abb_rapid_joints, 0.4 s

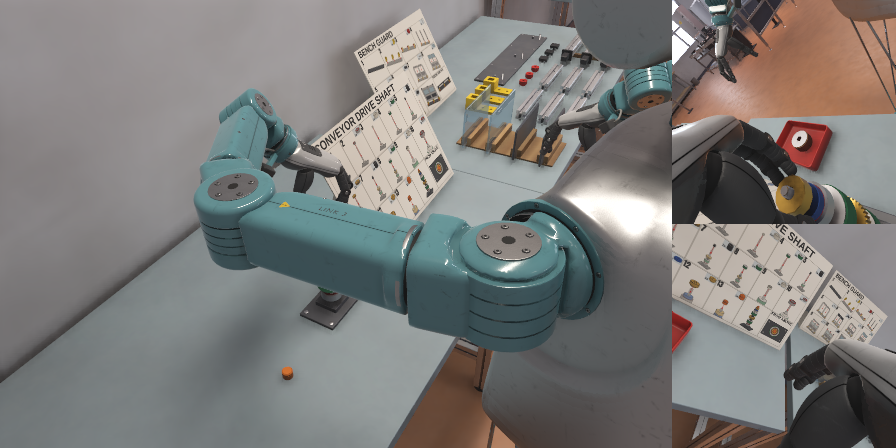R joints 51 86 -59 134 47 -60 59, 404 -339 213, 0 0 -100, 100 0 0, 96, tips 15 -12 123, 21 106 124, 4 106 125. L joints 91 34 -89 67 122 -76 -75, 531 161 245, 0 1 -100, 22 97 1, 40, tips 15 -19 125, 24 -74 126, 7 -74 125. Torso joints 353. Base. Camera -194 554 844, 69 -39 -61, -54 -84 -6
T_ROB_R: MoveAbsJ [51.0,86.2,-59.3,134.4,47.2,-59.6,58.9], vmax, fine, tool0;
T_ROB_R: g_MoveTo 96.0;
T_ROB_R: Set_thumb [15.0,-12.0,123.1];
T_ROB_R: Set_index [21.2,105.6,124.3];
T_ROB_R: Set_middle [4.1,106.3,125.3];
T_ROB_L: MoveAbsJ [91.1,33.9,-88.6,66.6,122.4,-76.5,-75.2], vmax, fine, tool0;
T_ROB_L: g_MoveTo 39.6;
T_ROB_L: Set_thumb [15.2,-19.3,124.6];
T_ROB_L: Set_index [24.1,-73.7,125.5];
T_ROB_L: Set_middle [6.6,-74.0,125.4];
Set_torso [352.6];
Set_base [0.0,0.0,0.0];

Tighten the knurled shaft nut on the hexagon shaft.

T_ROB_R: MoveAbsJ [50.9,86.1,-59.4,134.3,47.1,-59.6,58.9], vmax, fine, tool0;
T_ROB_L: MoveAbsJ [98.1,46.1,-100.1,92.2,104.4,-47.0,-21.6], vmax, fine, tool0;
T_ROB_L: g_MoveTo 39.8;
T_ROB_L: Set_thumb [15.0,-19.4,124.6];
T_ROB_L: Set_middle [6.6,-74.0,125.3];
Set_torso [353.4];
